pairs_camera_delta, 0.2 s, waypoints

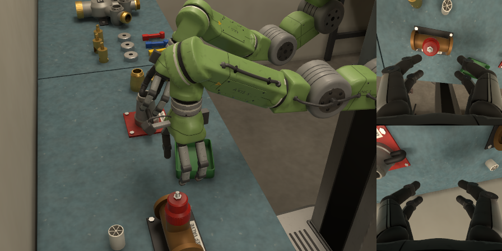R -105 -67 1171, -48 78 39, 12 50 -86, 75, tips 18 -45 146, 18 45 146, -18 45 146, -18 -45 146. L -12 83 937, -5 78 62, -39 -59 71, 69, tips 18 43 147, 18 -43 147, -18 -43 147, -18 43 147. Base. Camera 869, 1 -80 -61

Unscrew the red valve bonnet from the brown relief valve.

R: position x=+10 y=+44 z=-57 rotation rx=+4.7 ry=-19.6 rz=-6.4 grip=+1 thumb thumb_x=+0 thumb_y=+0 thumb_z=+0 index index_x=+0 index_y=+0 index_z=+1 middle middle_x=+0 middle_y=+0 middle_z=+1 ring ring_x=+0 ring_y=+0 ring_z=+1 | L: position x=-8 y=+26 z=-28 rotation rx=-0.6 ry=-5.9 rz=-7.1 grip=+1 thumb thumb_x=+0 thumb_y=+0 thumb_z=+0 index index_x=+0 index_y=+0 index_z=+0 middle middle_x=+0 middle_y=+0 middle_z=+0 ring ring_x=+0 ring_y=+0 ring_z=+0 | base forward=+0 left=+0 turn_left=+0.0
